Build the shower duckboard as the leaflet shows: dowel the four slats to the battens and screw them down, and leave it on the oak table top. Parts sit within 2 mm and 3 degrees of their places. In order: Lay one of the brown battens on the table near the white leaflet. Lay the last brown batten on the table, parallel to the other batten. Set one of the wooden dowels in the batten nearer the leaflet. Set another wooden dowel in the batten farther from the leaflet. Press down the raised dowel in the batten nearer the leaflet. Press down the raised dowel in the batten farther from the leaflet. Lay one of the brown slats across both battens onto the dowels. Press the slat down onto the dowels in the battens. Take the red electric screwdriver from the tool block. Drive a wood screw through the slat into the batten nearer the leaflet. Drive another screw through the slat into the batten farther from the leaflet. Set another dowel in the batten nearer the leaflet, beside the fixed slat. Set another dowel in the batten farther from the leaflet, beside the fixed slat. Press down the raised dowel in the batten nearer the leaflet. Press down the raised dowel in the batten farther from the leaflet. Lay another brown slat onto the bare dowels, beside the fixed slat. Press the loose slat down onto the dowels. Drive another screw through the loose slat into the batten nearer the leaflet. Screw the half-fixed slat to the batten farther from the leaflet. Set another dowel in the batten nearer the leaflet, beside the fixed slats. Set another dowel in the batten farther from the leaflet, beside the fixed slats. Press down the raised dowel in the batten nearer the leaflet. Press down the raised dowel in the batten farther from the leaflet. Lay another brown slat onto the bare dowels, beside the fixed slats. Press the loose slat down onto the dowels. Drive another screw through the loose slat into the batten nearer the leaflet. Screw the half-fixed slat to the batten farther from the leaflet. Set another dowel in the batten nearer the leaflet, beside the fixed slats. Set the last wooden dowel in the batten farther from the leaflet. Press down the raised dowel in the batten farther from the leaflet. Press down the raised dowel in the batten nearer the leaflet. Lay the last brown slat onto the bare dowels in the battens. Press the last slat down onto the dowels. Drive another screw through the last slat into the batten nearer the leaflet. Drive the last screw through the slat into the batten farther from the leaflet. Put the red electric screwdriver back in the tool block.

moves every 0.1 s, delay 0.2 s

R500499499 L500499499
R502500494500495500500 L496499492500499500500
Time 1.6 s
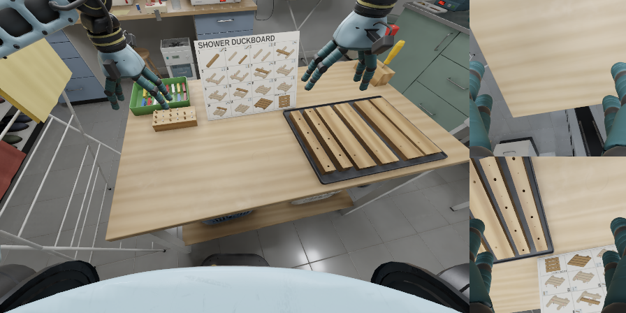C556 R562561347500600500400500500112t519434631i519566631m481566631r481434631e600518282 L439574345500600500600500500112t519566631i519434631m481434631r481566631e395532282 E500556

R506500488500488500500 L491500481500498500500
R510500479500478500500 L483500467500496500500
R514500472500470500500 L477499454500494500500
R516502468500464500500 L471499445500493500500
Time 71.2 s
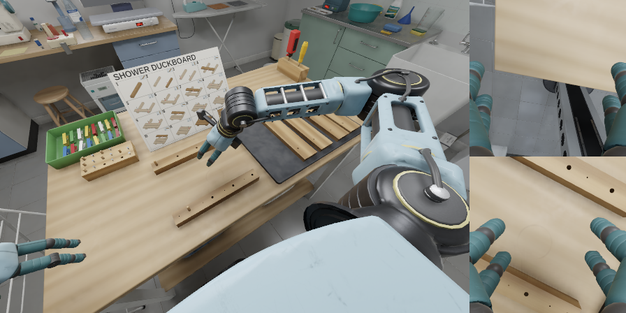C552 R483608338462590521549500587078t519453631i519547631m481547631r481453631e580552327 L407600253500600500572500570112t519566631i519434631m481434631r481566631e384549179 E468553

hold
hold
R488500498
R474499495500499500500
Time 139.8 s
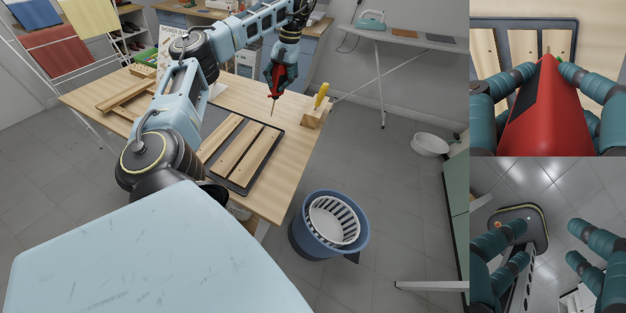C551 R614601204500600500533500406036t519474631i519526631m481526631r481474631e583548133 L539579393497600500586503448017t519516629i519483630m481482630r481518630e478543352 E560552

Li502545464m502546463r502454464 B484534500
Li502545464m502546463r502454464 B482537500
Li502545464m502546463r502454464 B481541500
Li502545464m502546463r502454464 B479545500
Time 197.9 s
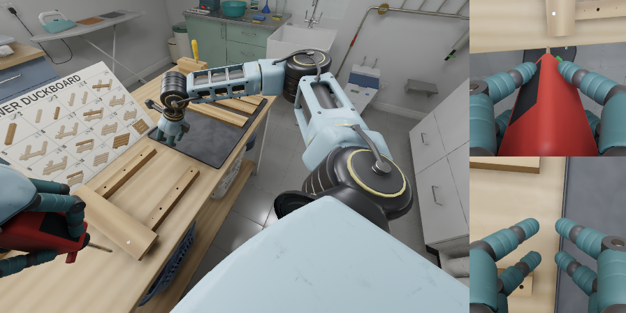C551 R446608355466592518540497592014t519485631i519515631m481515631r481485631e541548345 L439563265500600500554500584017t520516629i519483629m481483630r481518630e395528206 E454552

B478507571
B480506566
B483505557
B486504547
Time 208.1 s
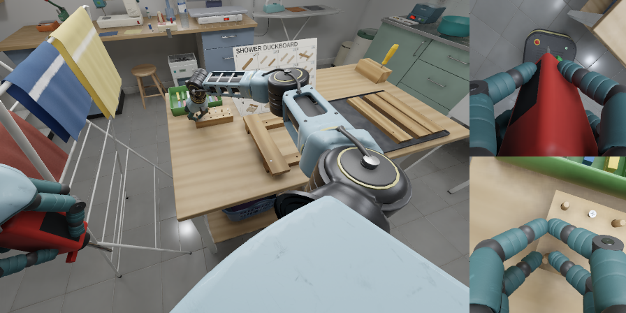C551 R456623408472588539582500558000t519493630i519507630m481508631r481487631e534557344 L439563265500600500554500584016t521515629i519483629m481484630r481518630e394528206 E454552

R502477498
R509471498500501500500
R520469498500502500500
R540475497500505500500
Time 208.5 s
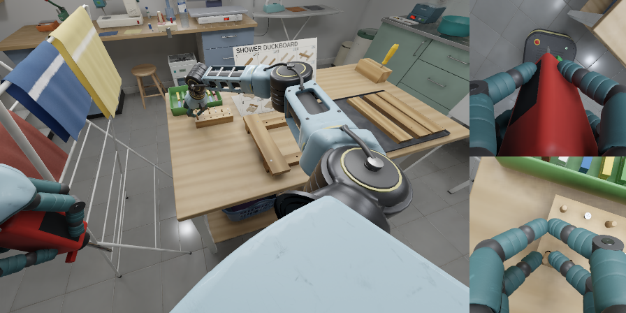C551 R456617408472588539582500558000t519493630i519507630m481508631r481487631e535554344 L439563265500600500554500584016t521515629i519483629m481484630r481518630e394528206 E454552

R560487496500508500500
R573496494500510500500
R578499494500510500500
R580500494499510500500
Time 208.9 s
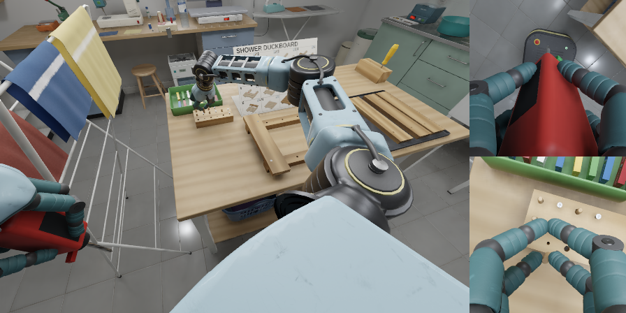C551 R471609407475587542585500552000t519493630i519507630m481508631r481487631e553551343 L439563265501600500554500584016t521515629i519483629m481484630r481518630e395528206 E454552

R580500494499511500500
R580500494499511499500
R579500494499511499500
R579500494499510499500
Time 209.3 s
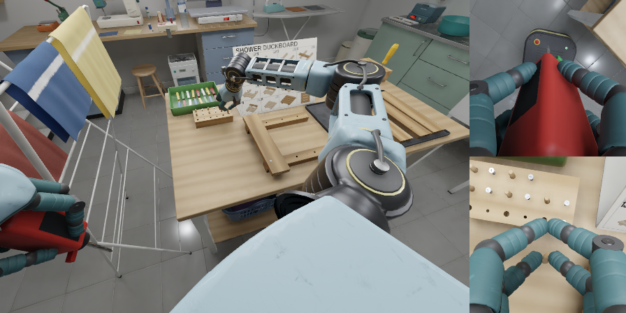C551 R495609406479587544591500542000t519493630i519507630m481508631r481487631e569552338 L439563265500600500554500584016t521515629i519483629m481484630r481518630e394528206 E454552

R577501494499510500500
R568506495499510500500
R555512496500509500500
R535517497500507499500
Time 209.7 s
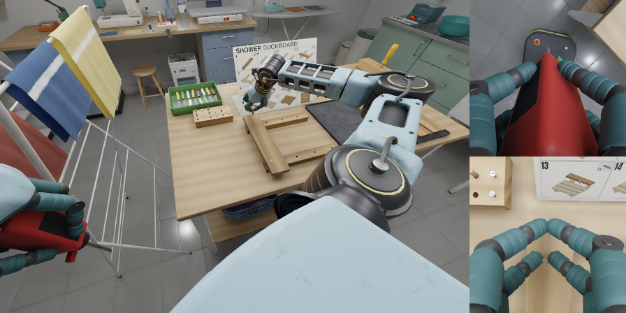C551 R526609405485587546596501529000t519493630i519507630m481508631r481487631e589553323 L438563266500600500554500584016t521515629i519483629m481484630r481518630e394528206 E454552

R518519497500505499500
R506513498
hold
hold
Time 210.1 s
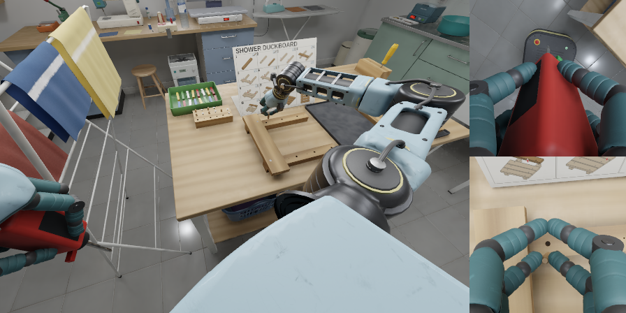C551 R538615404489588547598500522000t519493630i519507630m481508631r481487631e592553320 L438563266500600500554500584016t521515629i519483629m481484630r481518630e394528206 E454552

hold
R500502503
R499505508
R498507508
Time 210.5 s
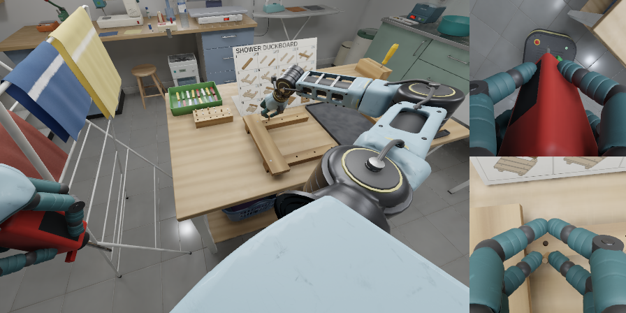C551 R538616404490588547598500521000t519493630i519507630m481508631r481487631e591553320 L438563266500600500554500584016t521515629i519483629m481484630r481518630e394528206 E454552

R498507504
hold
hold
hold
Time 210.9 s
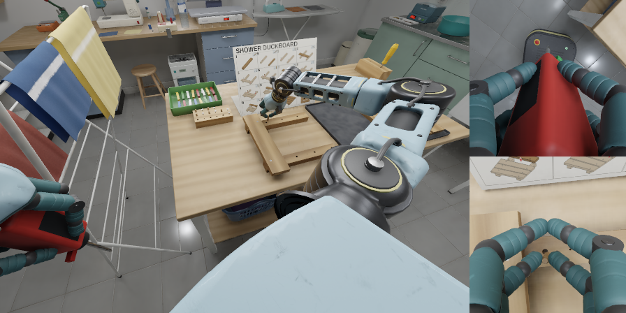C551 R537619407490588547598500521000t519493630i519507630m481508631r481487631e590553322 L438563266500600500554500584016t521515629i519483629m481484630r481518630e394528206 E454552

hold
R500499499
Lt497470482i500544467m500545462r500455467
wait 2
R499501499
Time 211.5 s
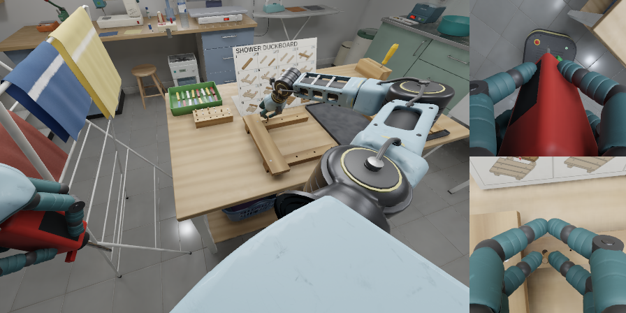C551 R537619407490588547598500521000t519493630i519507630m481508631r481487631e590553322 L438563266500600500554500584016t521516629i519483629m481484630r481518630e394528206 E454552

R497503500
R497504500
R499504500
R500505499
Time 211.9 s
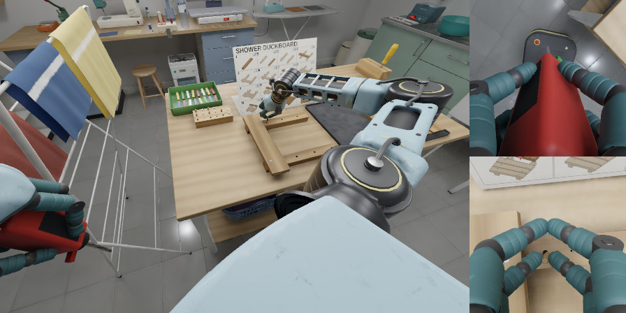C551 R537620407490588547598500521000t519493630i519507630m481508631r481487631e589553323 L438563266500600500554500584017t520516629i519483629m481484630r481518630e394528206 E454552

R501505498
hold
hold
Rm500495498
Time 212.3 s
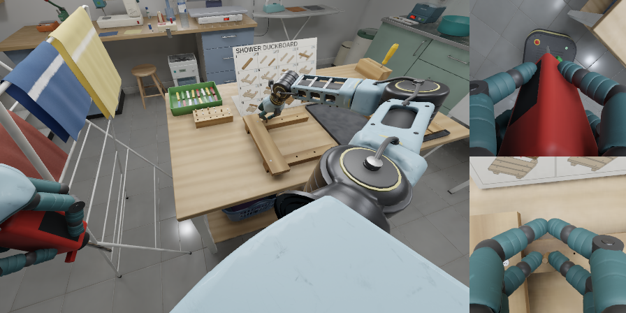C551 R537622407490588547598500521000t519493630i519507630m481508631r481487631e589553324 L438563266500600500554500584017t520516629i519483629m481484630r481518630e394528206 E454552

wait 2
R500497499
R500495499
R500493498
R500491498
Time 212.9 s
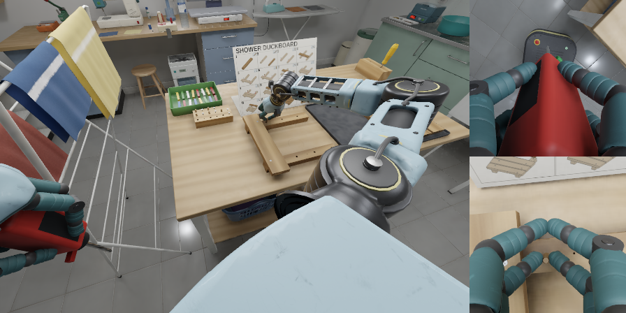C551 R537622407490588547598500521000t519493630i519507630m481508631r481487630e589553323 L438563266500600500554500584017t520516629i519483629m481484630r481518630e394528206 E454552

R500490498m500496498
R500490499t500501499i500498499m500498499r500501499
R500493499i500499499r500499500
Rt500501500m500501501
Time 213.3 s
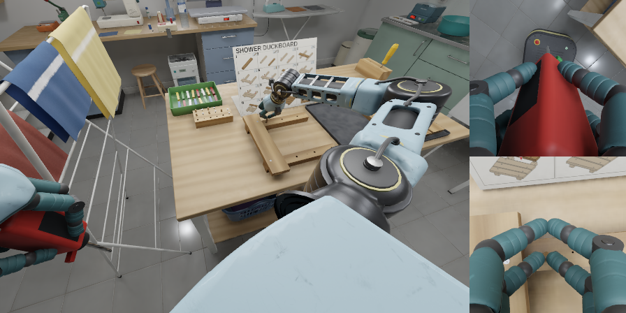C551 R537619407490588547598500521000t519493630i519507630m481505629r481490630e589553323 L438563266500600500554500584017t520516629i519483629m481484630r481518630e394528206 E454552

R500498498t500500501i500500501m500499502r500501502
Ri500499501
Rr500503501
R498498498t500492500i500508500m500509500r500497500
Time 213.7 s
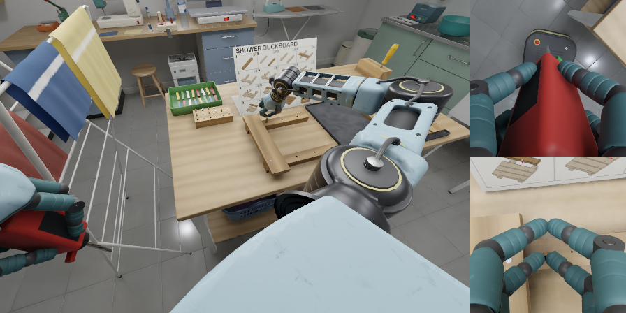C551 R537618407490588547598500521000t519493631i519508631m481505631r481489631e589553323 L438563266500600500554500584017t520516629i519483629m481484630r481518630e394528206 E454552

R490492498500499500500t500491500i500509500m500510500r500495500
R478487497500498500500
R459487498500495500500
R443492500500493500500
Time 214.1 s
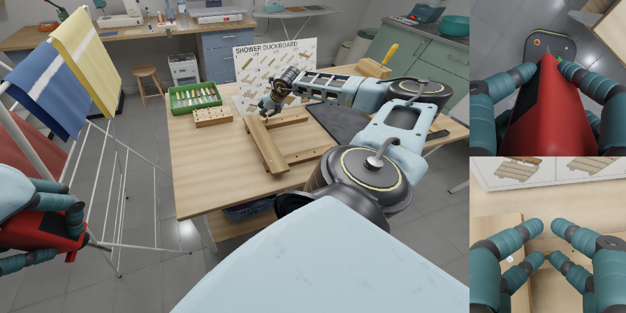C551 R536618407490588547598500521010t519487631i519513631m481511631r481488631e589553323 L438563266500600500554500584017t520516629i519483629m481484630r481518630e394528206 E454552

R432496510500491500500
R430498520500490500500t500501500e448497536 Le500500501
R430499528500490500500i500499500
R434497531501490500500
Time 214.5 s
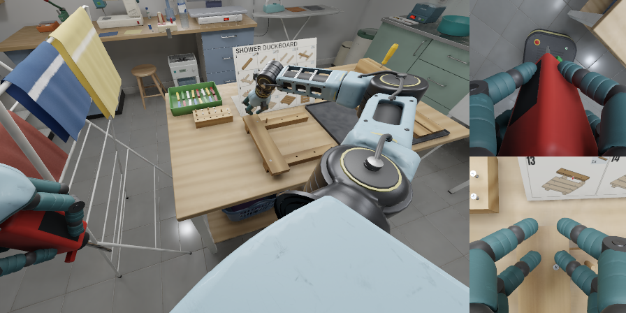C551 R515615409486588545595500530016t519484631i519516632m481515631r481485631e576553334 L438563266500600500554500584017t520516629i519483629m481484630r481518630e394528206 E454552

R440498528502491500500
R449498524502493500500
R462498518501495500500
R474498512501496501500
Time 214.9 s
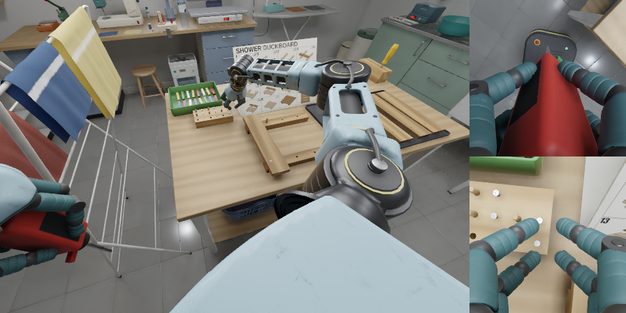C551 R492615419481588543591500541015t519485631i519515631m481515631r481485631e554553343 L439564265500600500554500584017t520516629i519483629m481484630r481518630e394528206 E454552

R486498506
hold
hold
hold
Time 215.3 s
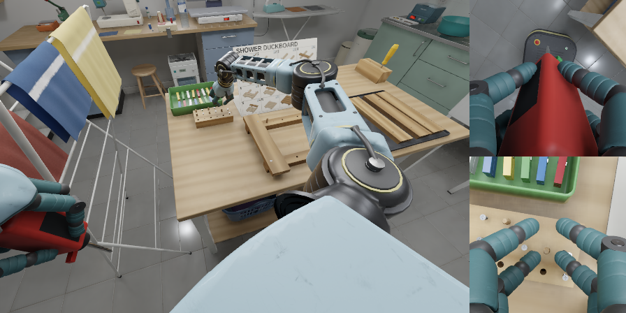C551 R484615424479588542589500545015t519485631i519515631m481515631r481485631e547554344 L439564265500600500554500584017t520516629i519483629m481484630r481518630e394528206 E454552

hold
R500507499
R500515499
R500518499
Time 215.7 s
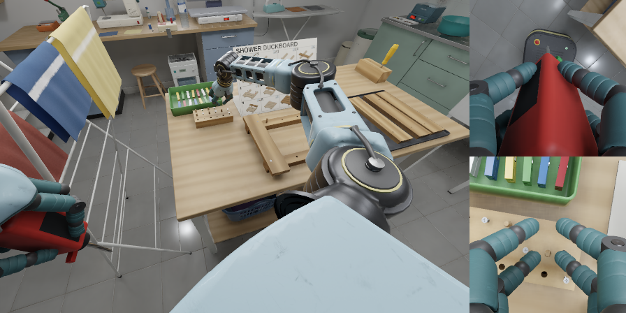C551 R483615424478588543589500545015t519485631i519515631m481515631r481485631e546554344 L439563265500600500554500584017t520516629i519483629m481484630r481518630e394528206 E454552

R501515499
R501511498
R501509498
hold
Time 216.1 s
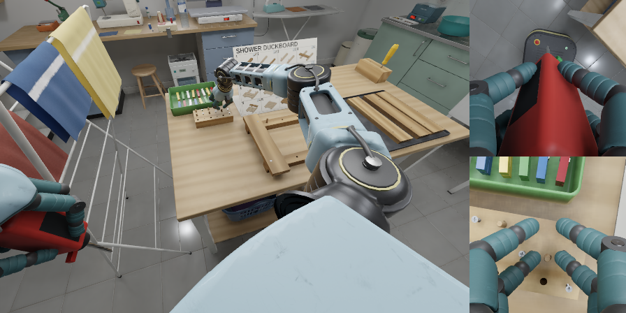C551 R483621424478588542589500545015t519485631i519515631m481515631r481485631e545556344 L439563265500600500554500584017t520516629i519483629m481484630r481518630e394528206 E454552

hold
hold
R500500498
R499500497t500505500i500494500m500494500r500506500
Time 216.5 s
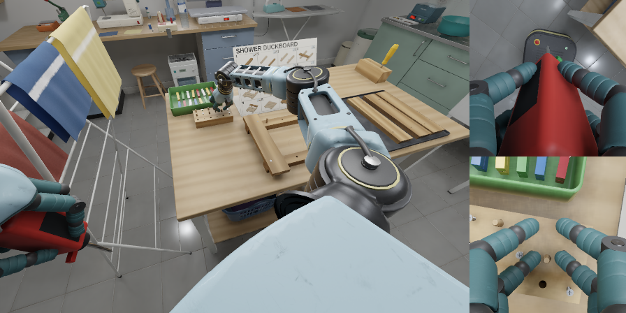C551 R483623424478588543589500545015t519485631i519515631m481515631r481485631e544557344 L439563265500600500554500584017t520516629i519483629m481484630r481518630e394528206 E454552

hold
Rt500505500i500494500r500506500
Rt500505500i500494500m500494500r500506500
Rt500505500i500494500m500499500r500501500
